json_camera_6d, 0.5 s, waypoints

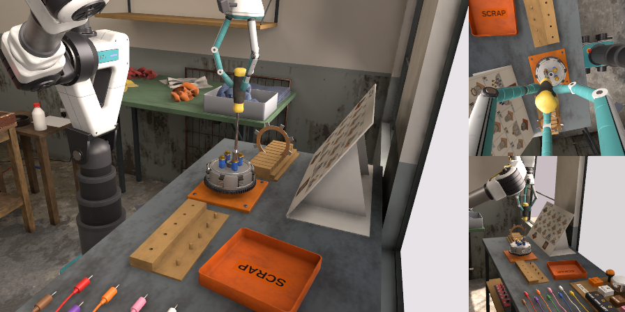R 11 -168 850, -6 91 41, -45 -39 80, 26, tips 0 -20 199, 14 10 197, -18 11 199. Base. Camera 482, 4 -92 -40
{"arm": {"position": [0.011, -0.168, 0.850], "rotation": [-0.890, 0.133, -0.436, -0.452, -0.392, 0.801], "gripper": 0.026, "thumb": [0.000, -0.020, 0.199], "index": [0.014, 0.010, 0.197], "middle": [-0.018, 0.011, 0.199]}, "base": [0.000, 0.000, 0.000]}

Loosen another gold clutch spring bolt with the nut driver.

{"arm": {"position": [0.012, -0.168, 0.849], "rotation": [0.226, 0.387, -0.894, -0.972, 0.028, -0.233], "gripper": 0.011, "thumb": [-0.001, -0.001, 0.194], "index": [0.001, 0.002, 0.192], "middle": [0.009, -0.010, 0.186]}, "base": [0.000, 0.000, 0.000]}
